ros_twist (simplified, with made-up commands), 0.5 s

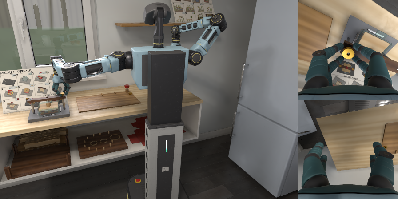R 348 -218 317, 0 0 -100, 0 100 0, 112, tips 19 -66 131, 19 66 131, -19 66 131, -19 -66 131. L 266 609 143, 0 0 -100, -52 85 0, 21, tips 18 19 131, 19 -19 131, -19 -18 131, -19 19 131. Base. Camera -1174 353 656, 90 -22 -38, -23 -97 1

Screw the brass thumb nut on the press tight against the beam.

right_twist: {linear: {x: 0.000, y: 0.000, z: 0.000}, angular: {x: 0.00, y: 0.00, z: 0.00}}
right_gripper: {position: 0.112}
right_thumb: {thumb_x: 0.000, thumb_y: 0.000, thumb_z: 0.000}
right_index: {index_x: 0.000, index_y: 0.000, index_z: 0.000}
right_middle: {middle_x: 0.000, middle_y: 0.000, middle_z: 0.000}
right_ring: {ring_x: 0.000, ring_y: 0.000, ring_z: 0.000}
left_twist: {linear: {x: 0.001, y: 0.001, z: 0.000}, angular: {x: 0.00, y: 0.01, z: 1.45}}
left_gripper: {position: 0.021}
left_thumb: {thumb_x: 0.000, thumb_y: 0.000, thumb_z: 0.000}
left_index: {index_x: 0.000, index_y: 0.000, index_z: 0.000}
left_middle: {middle_x: 0.000, middle_y: 0.000, middle_z: 0.000}
left_ring: {ring_x: 0.000, ring_y: 0.000, ring_z: 0.000}
cmd_vel: {linear: {x: 0.000, y: 0.000}, angular: {z: 0.000}}
